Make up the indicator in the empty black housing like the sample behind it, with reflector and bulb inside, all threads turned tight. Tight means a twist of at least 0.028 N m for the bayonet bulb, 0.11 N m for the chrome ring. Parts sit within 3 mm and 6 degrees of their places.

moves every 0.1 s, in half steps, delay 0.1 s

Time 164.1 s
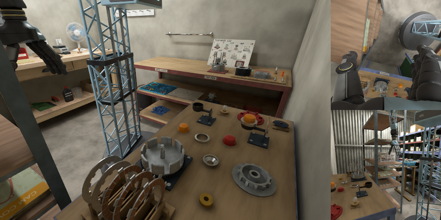C527 R381538397500600500532500595152t500408676i530590678m500590678r470590678e430364412

hold
Ri500503499r500503499
Ri500513494r500513494
Ri500520490r500520490
Ri500528483r500528483
Ri500522485r500522485
Ri500512491r500512491
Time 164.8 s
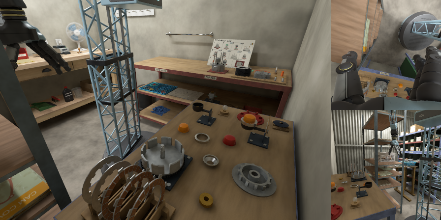C527 R381538397500600500532500595152t500407676i530615665m500590678r470615665e430364412

Ri500506494r500506494
hold
hold
R508500502t500504500m500497500
R520500500500498500500t500507500m500493500
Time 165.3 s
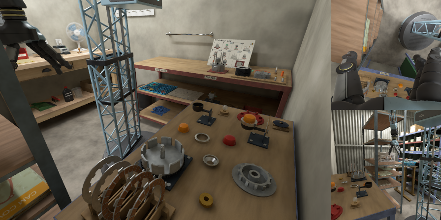C527 R381538397500600500532500595152t500407676i530619662m500590678r470619662e430364412

R539502501500488500500t500510500m500490500
R559504501499474502500t500511500m500490500
R572506501499464502500t500510499m500490499
R576506503500462500500t500508499m500490499
R576506503501462498500t500506499m500489499
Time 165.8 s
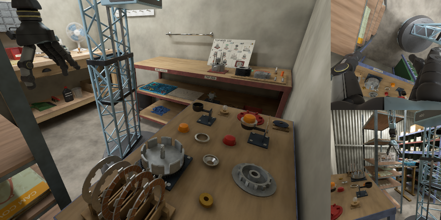C527 R395539398499600500513500599129t500422676i530619662m500575678r470619662e432362414

R576504503500462500500t500506500m500489500
R577504501500462500500t500507500m500489500
R576504503500462500500t500508500m500489500
R575506500501462498500t500508500m500489500
R575508500501462498500t500509500m500489500
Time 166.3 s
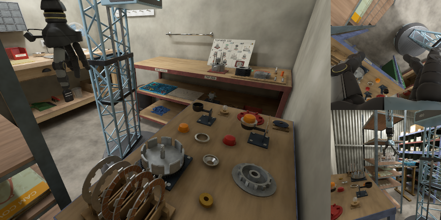C527 R414540398499600500478500598103t500431676i530619662m500558678r470619662e437359415

R576508498500462500500t500509500m500488500
R575508496500462500500t500509500m500488500
R575508491500462500500t500509500m500490500
R574510489500462500500t500509500m500495500
R575510487500462500500t500509500m500497500
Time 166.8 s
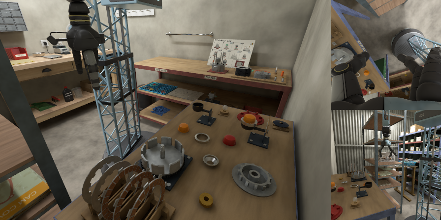C527 R434542397499600500446500584075t500443676i530619662m500542678r470619662e446359415

R575510487501462498500t500509500
R573510486501462498500t500510500
R572512483500462500500t500503500m500495500
R570512478498462499500t500511498i500502498m500480496r500502498
R571514476498462499500t500502500i500506495m500500501r500506495
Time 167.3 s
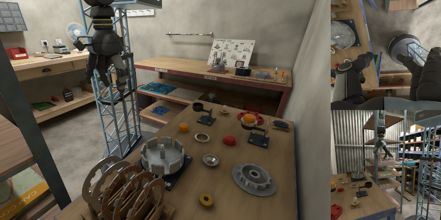C527 R453545393500600500421500561061t500454676i530619662m500538678r470619662e461362413

R568514477500462500500t500501500m500503501
R570514473500462500500t500501501i500507493m500510502r500507493
R569514471500462500500t500501500i500503497m500505500r500503497
R567516470500462500500
R566518469500462500500i500504496r500504496
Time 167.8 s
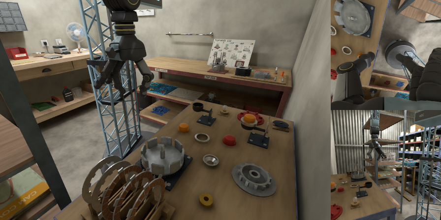C527 R471549386500600500405500530058t500458676i530622660m500539678r470622660e477367414

R566516467498462499500e541524502
R566516469498462499500e538524500
R566516469500462500500e539524501
R565516466500462500500e541528502
R566518467500462500500
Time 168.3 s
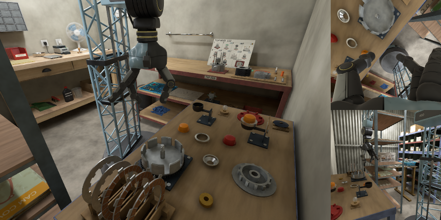C527 R488553378500600500400500496058t500458676i530622660m500540678r470622660e490374414

R566516467498462499500
R566516469498462499500
R566516467498464499500
R566516467500464500500
R566516467500462500500
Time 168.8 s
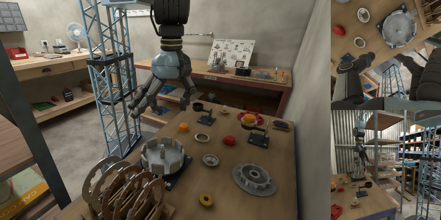C527 R505558370500600500407500463058t500458676i530622660m500540678r470622660e501382415

R565518466498462499500
R564522468498462499500
R563524470500462500500
R563528470500462500500
R560532471498462499500
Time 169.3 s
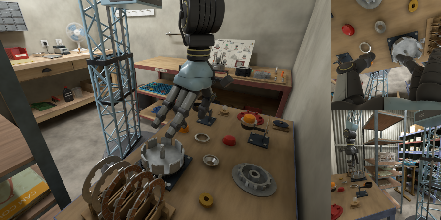C527 R522563361499600501426500433058t500458676i530622660m500540678r470622660e508392416

R556536471498462499500
R552544474501462498500
R547552476501462498500
R539560479498464499500
R527562484498468499500
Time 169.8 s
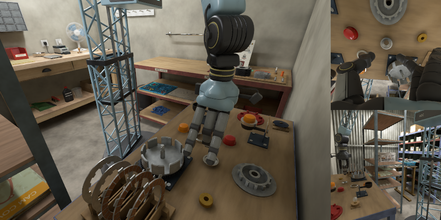C527 R535575354500600501453501412058t500458676i530622659m500540678r470622659e512407413

R517560492498474499500
R506548496498484499500
R503530499
R500514500498498499500
R500506500
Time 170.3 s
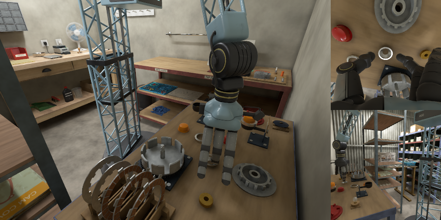C527 R539587353500600500468500405058t500458676i530622659m500540678r470622659e513421412

hold
hold
hold
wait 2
R496508503
R491516505
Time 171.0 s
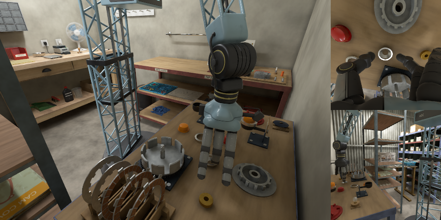C527 R538587353500600500468500405058t500458676i530622659m500540678r470622659e512422412

R488526507
R488530506
R492530503
R497524501
R499518502
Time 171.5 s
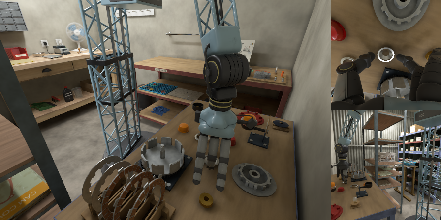C527 R536594354500600500468500405058t500458676i530622659m500540678r470622659e511427411

R499510502
hold
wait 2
Rt500503500i500503497m500497500r500503497
Rt500505500m500495500
hold
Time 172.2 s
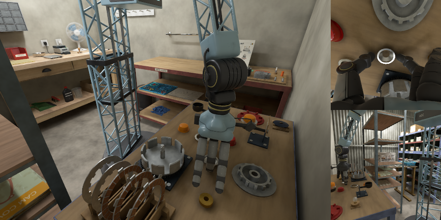C527 R536596354500600500468500405056t500459676i530622660m500539678r470622660e511429411

Rt500505500m500495500
Rt500505500m500495500
Rt500505500
Rt500501499i500502498m500497499r500502498
Ri500501499r500501499
Ri500500499r500500499
Rt500501500i500500499r500500499
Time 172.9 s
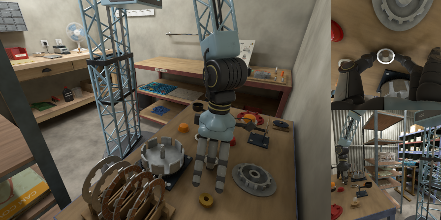C527 R536596354500600500468500405047t500463675i530620661m500534678r470620661e511429411

hold
hold
hold
R500496500t500502500i500504496r500504496
R501488503
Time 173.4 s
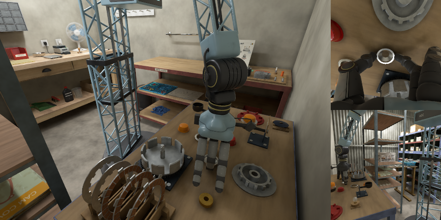C527 R536596354500600500468500405047t500463676i530615665m500533678r470615665e511429411

R500478509500496500500
R502470534500488500500
R502466561500478500500
R504466586500474500500
R503466597502474501500
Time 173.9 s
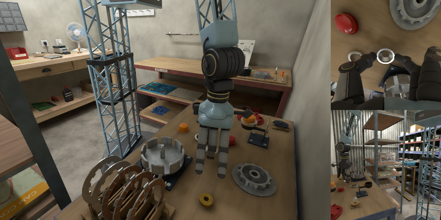C527 R536590363500600499479499402047t500463676i530614666m500533678r470614666e512420412

R502466603502474501500
R505466602502474501500
R505466602502474501500
R503466601502476501500
R503466601502476501500
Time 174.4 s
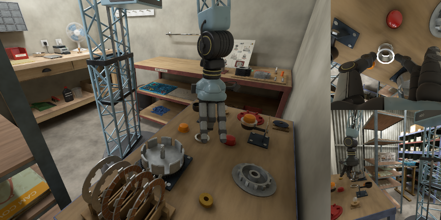C527 R537581389500600499502499400047t500463676i530614666m500533678r470614666e518403418

R505466602502474501500
R505466602502474501500
R503468601502474501500
R504470595502474501500
R501474587502474501500
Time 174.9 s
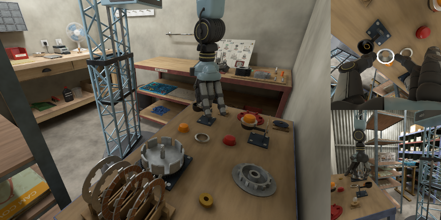C527 R538572415500600500525500403047t500463676i530614666m500533678r470614666e525390428

R500484571502476501500
R497494554502476501500
R495504529502482501500
R496508509500490500500
R496508498500496500500
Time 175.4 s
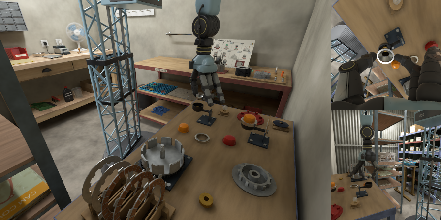C527 R537570429500600500543500410047t500463676i530614666m500533678r470614666e530385435

R497504496
hold
hold
R500500500
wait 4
R499506502
R497514501
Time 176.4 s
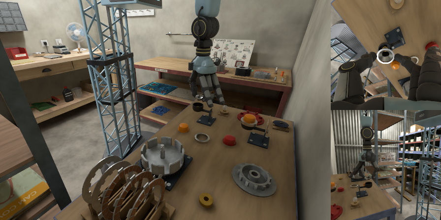C527 R537571429500600500544500410047t500463676i530614666m500533678r470614666e530386435

R497524501
R497530501
R499532502
R500528500
R499522502
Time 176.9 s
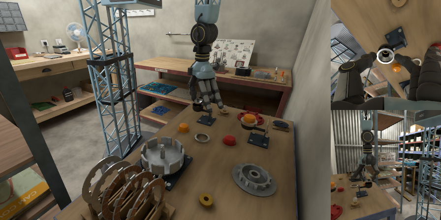C527 R536577429500600500544500410047t500463676i530614666m500533678r470614666e531392433

R500516500
R500512500
R500508500
hold
hold
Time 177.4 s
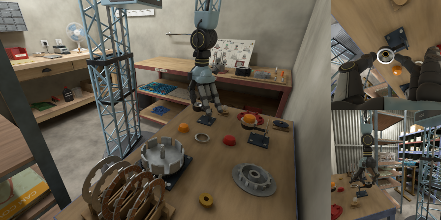C527 R536581429500600500544500410047t500463676i530614666m500534678r470614666e532396433

Ri500505496m500498500r500505496
R500498500t500501500i500502499m500499500r500502499
Rt500499500i500501500m500501500r500501500
R500496500
R500488500t500499500i500499501m500501500r500499501
R504478502500498500500t500498500m500501500
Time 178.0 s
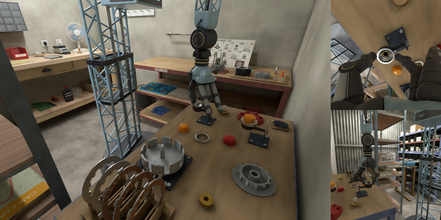C527 R536580429500600500544500410049t500462676i530615666m500535678r470615666e532396433

R524474509500490500500t500496500i500504497m500504500r500504497
R551476518500478500500i500507494m500504500r500507494
R578484526500468500500i500508494r500508494
R592492530500464500500m500502500
R598496531500462500500i500505496r500505496
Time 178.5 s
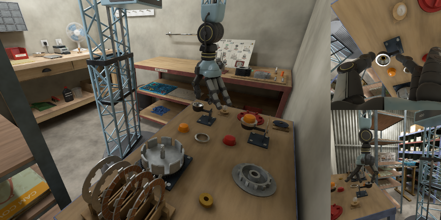C527 R546575432500600500556500417056t500459676i530618663m500538678r470618663e536391439

R596498530500462500500i500504496r500504496
R591504528500460500500i500503497r500503497
R580510522500462500500
R557520510500462500500
R534526498500464500500i500501499r500501499
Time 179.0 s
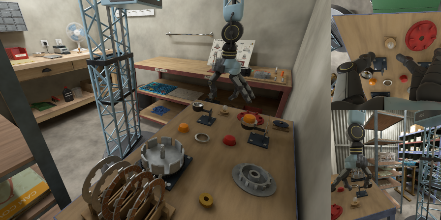C527 R569576439500600500581500441057t500459676i530624658m500539678r470624658e546394450

R512524493500472500500
R503516493499484497500
R500508496499494497500
R498504499
R498502499500500500500
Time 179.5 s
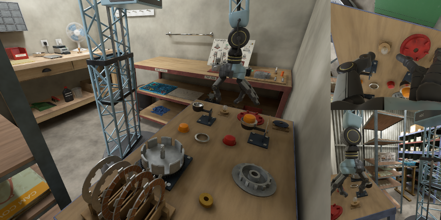C527 R574581438500600500591500460057t500459676i530625657m500539678r470625657e548399450

hold
hold
hold
hold
R499506502t500504500m500497500
R496514503t500507500m500493500
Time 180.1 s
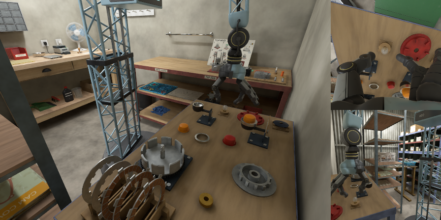C527 R574581438500600500591500460057t500459676i530625657m500539678r470625657e547399449

R496524503t500510500m500490500
R496528503500498500500t500505500m500495500
R496528503t500505500m500496500
R497522501t500503499i500499501m500497499r500499501
R501514498t500506498i500496504m500492498r500496504
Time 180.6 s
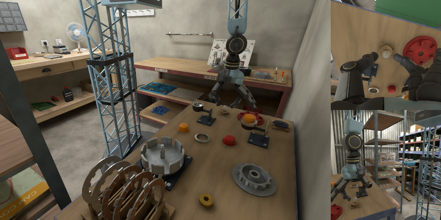C527 R573587439500600500592500460040t500467676i530625657m500531678r470625657e549405449

R501508498t500502500i500501500m500498500r500501500
R500504500t500502500i500500501m500498500r500500501
Rt500499501i500501499m500502501r500501499
Rm500502501
hold
Rt500501500i500501499m500500501r500501499
Rt500505500m500495500
Rt500508500m500492500
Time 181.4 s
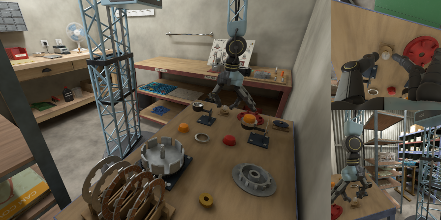C527 R573589439500600500592500460036t500469676i530624657m500528678r470624657e549407449

Rt500511500m500489500
Rt500502500i500498502m500497499r500498502
Rt500500501i500501500m500499500r500501500
Rt500501500i500499501m500496499r500499501
Rt500502499i500498502m500496499r500498502
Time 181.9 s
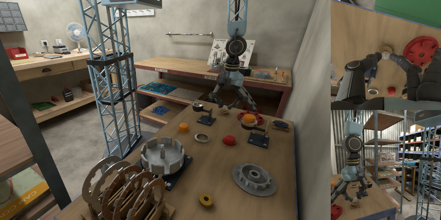C527 R573589439500600500592500460021t500476676i530624657m500521678r470624657e549407449

Ri500496503r500496503
Rt500503499i500497502r500497502
hold
Ri500496503r500496503
Ri500496503r500496503
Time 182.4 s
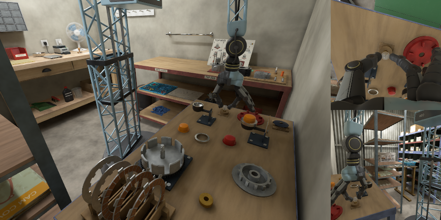C527 R573589439500600500592500460019t500477676i530620661m500520678r470620661e549407449

hold
hold
R499496502
R499488502
R500478500
R496460498500494500500i500499501r500499501
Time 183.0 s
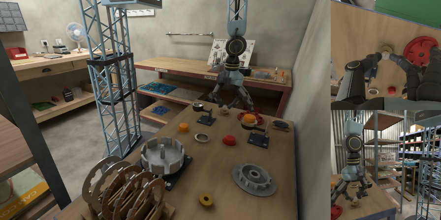C527 R573588439500600500592500460018t500478676i530616664m500519678r470616664e549406449

R488446497500486500500
R466438493500476500500i500509493m500501501r500509493
R442442486500468500500t500499500
R424454482500464500500t500501500i500504497m500499500r500504497
R414466481501462503500i500498501r500498501
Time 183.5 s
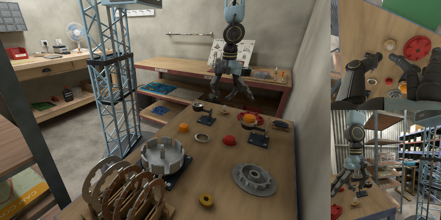C527 R566575437501600500597499475016t500479675i530622659m500518678r470622659e544393447

R409476481501462503500
R412480480502462501500t500502501i500503497m500499501r500503497
R418486481500462500500t500501500i500503498m500498500r500503498
R430488480500462500500i500499501r500499501
R447498486499462502500t500501500i500501499r500501499
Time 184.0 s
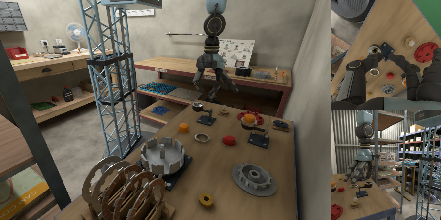C527 R544568432501600500600499510013t500480676i530623658m500517678r470623658e534384440

R464504487499468502500m500501500
R486504493501482503500
hold
R500500500500500500500
hold
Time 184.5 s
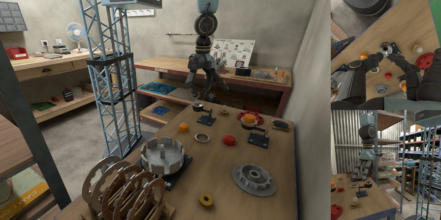C527 R536568430500600500595500532012t500481676i530624657m500516678r470624657e530384436

hold
hold
R510502502500490500500t500496500m500504500
R525504508500478500500t500492500m500508500
R551508518500470500500t500489500m500510500
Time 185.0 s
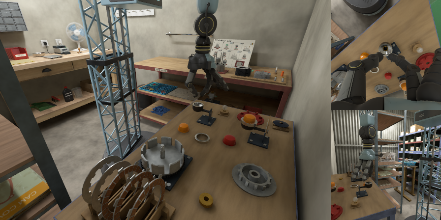C527 R537568430500600500594500534013t500481676i530624657m500517678r470624657e531384437

R573512523500466500500t500491500m500509500
R591516528500464500500
R599518529500464500500
R597522528500462500500
R589526522498464499500
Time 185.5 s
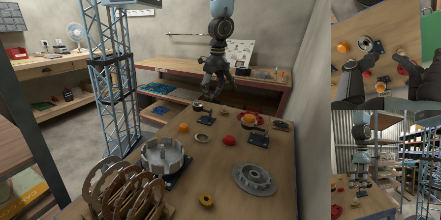C527 R556572436500600500580500560035t500470676i530624657m500528678r470624657e536389440

R570530511499464497500
R548534505501466498500
R528526498500474500500
R513516495500486500500
R505508498501494498500
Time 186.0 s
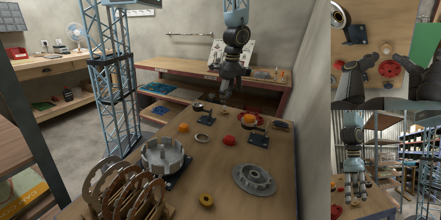C527 R572579439499600500558500581036t500470676i530624657m500529678r470624657e539399439

R500506500501498498500
hold
hold
hold
hold
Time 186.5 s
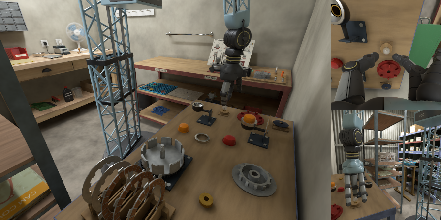C527 R572581438500600501556500583036t500470676i530624657m500529678r470624657e539401438

hold
R502508501498498499500
R503516504
R502526505
R499530502
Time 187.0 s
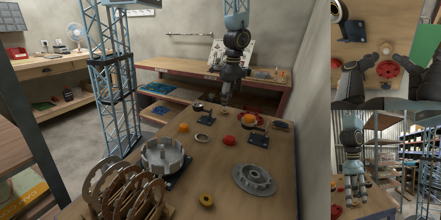C527 R573582439500600500555500584036t500470676i530624657m500529678r470624657e540402439

R499528502
R502522501
R502516501
R500510500
hold
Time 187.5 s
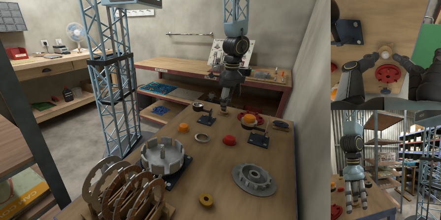C527 R573589439500600500555500583036t500470676i530624657m500529678r470624657e542408440

hold
hold
Rt500503500m500497500
Rt500507500m500494500
Rt500510500m500491500
Rt500504500m500497500
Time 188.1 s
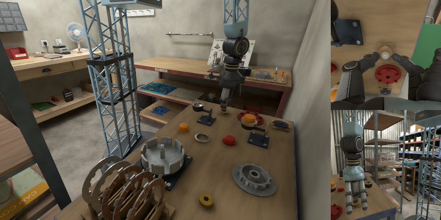C527 R573589439500600500555500584031t500472676i530624657m500526678r470624657e543408440

Rt500502499i500497503m500497499r500497503
Rt500501499i500495505m500498499r500495505
Rt500502499i500494505m500497499r500494505
Rt500502500i500496503r500496503
hold
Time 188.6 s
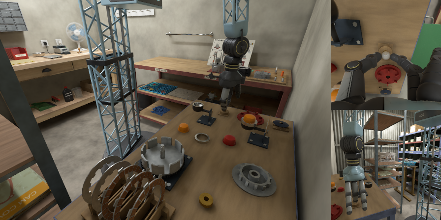C527 R573589439500600500555500584022t500477675i530620661m500522677r470620661e543408440

Ri500497502r500497502
hold
hold
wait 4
R500496500
R500486500
